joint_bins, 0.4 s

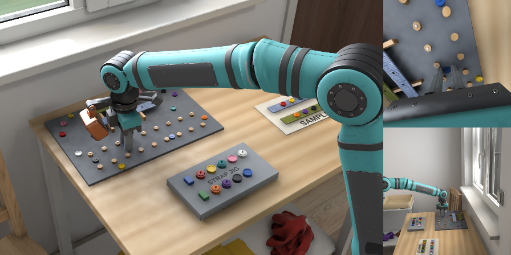R joints -6 16 97 0 67 -57, 792 71 21, 0 0 -100, -89 46 0, 21. Base. Camera 91 809 923, 43 -64 -64, -81 -59 4

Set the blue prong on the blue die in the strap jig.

128 127 126 128 130 128 0 128 128 128
